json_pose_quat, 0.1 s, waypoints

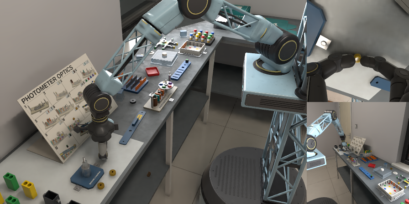R 687 479 12, 3 -6 -100, 35 -93 7, 8, tips 0 -17 158, 30 124 157, 0 14 161, -30 125 157. Base. Camera 255 1297 888, 22 -79 -58, -97 -25 -1
{"arm": {"position": [0.687, 0.479, 0.012], "rotation": [0.033, 0.983, 0.178, 0.011], "gripper": 0.008, "thumb": [0.000, -0.017, 0.158], "index": [0.030, 0.124, 0.157], "middle": [0.000, 0.014, 0.161], "ring": [-0.030, 0.125, 0.157]}, "base": [0.000, 0.000, 0.000]}

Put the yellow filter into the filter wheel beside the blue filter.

{"arm": {"position": [0.687, 0.480, 0.011], "rotation": [0.034, 0.983, 0.178, 0.008], "gripper": 0.000, "thumb": [0.000, -0.016, 0.156], "index": [0.030, 0.117, 0.163], "middle": [0.000, 0.010, 0.158], "ring": [-0.030, 0.118, 0.163]}, "base": [0.001, 0.000, -0.001]}
